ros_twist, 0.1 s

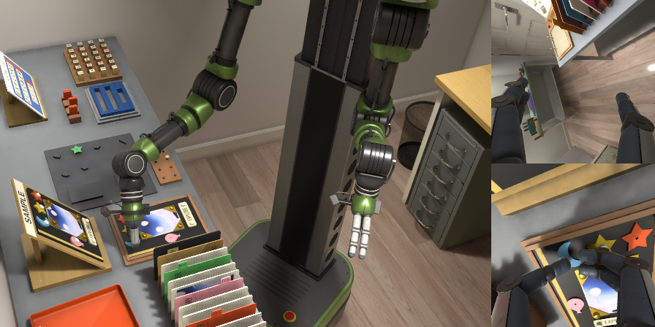R 581 -195 14, 2 0 -100, -67 -75 -1, 9, tips 0 -12 128, 12 14 131, -12 14 131. L 401 375 240, 69 32 -65, -59 -28 -76, 126, tips 0 75 145, 12 -74 147, -12 -74 147. Base. Camera 1414 688 1434, -62 -40 -68, -60 80 8

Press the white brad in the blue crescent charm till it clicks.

right_twist: {linear: {x: -0.002, y: -0.013, z: 0.068}, angular: {x: 0.00, y: 0.00, z: 0.00}}
right_gripper: {position: 0.029}
right_thumb: {thumb_x: 0.000, thumb_y: -0.013, thumb_z: -0.003}
right_index: {index_x: 0.000, index_y: 0.000, index_z: 0.000}
right_middle: {middle_x: 0.000, middle_y: 0.000, middle_z: 0.000}
left_twist: {linear: {x: 0.005, y: -0.004, z: -0.001}, angular: {x: 0.00, y: 0.00, z: 0.00}}
left_gripper: {position: 0.126}
left_thumb: {thumb_x: 0.000, thumb_y: 0.000, thumb_z: 0.000}
left_index: {index_x: 0.000, index_y: 0.000, index_z: 0.000}
left_middle: {middle_x: 0.000, middle_y: 0.000, middle_z: 0.000}
cmd_vel: {linear: {x: 0.000, y: 0.000}, angular: {z: 0.00}}
